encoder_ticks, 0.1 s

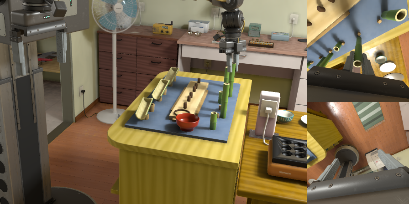R joints -37 138 39 118 -64 28 155, 454 -357 367, 0 0 -100, 0 -100 0, 110. L joints 79 59 -88 55 -72 5 58, 558 596 138, 15 -8 -99, 48 88 0, 21. Torso joints 775. Base. Camera 1111 -947 629, -48 79 -38, 85 53 3
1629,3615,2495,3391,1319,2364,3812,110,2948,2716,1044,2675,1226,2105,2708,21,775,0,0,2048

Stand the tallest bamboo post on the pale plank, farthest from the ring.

1630,3614,2495,3392,1319,2363,3812,110,2973,2728,1050,2695,1197,2098,2714,0,775,0,0,2048
